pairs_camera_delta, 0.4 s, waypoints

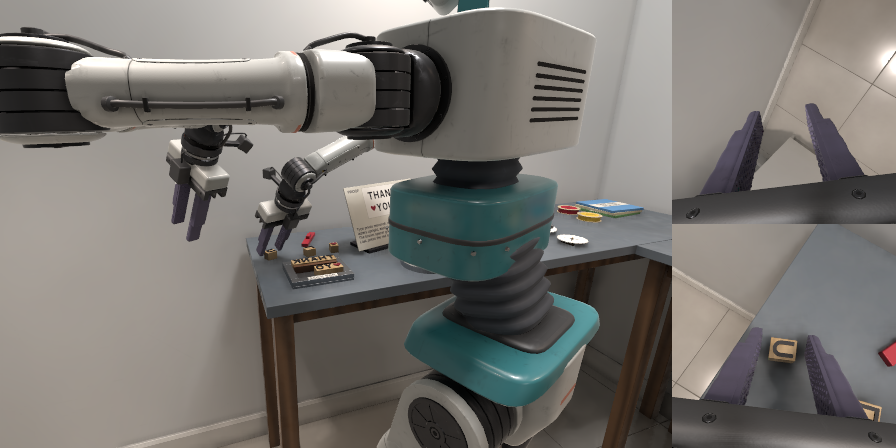R -178 63 983, -36 67 65, 74 -21 64, 46. L -308 4 747, -37 75 54, 69 61 -38, 46. Base. Camera 1174, -1 -96 -29

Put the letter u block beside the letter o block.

R: position x=+0 y=+3 z=+1 rotation rx=-0.8 ry=+0.1 rz=+0.0 grip=-24 | L: position x=+0 y=+0 z=+0 | base forward=+0 left=+0 turn_left=+0.0
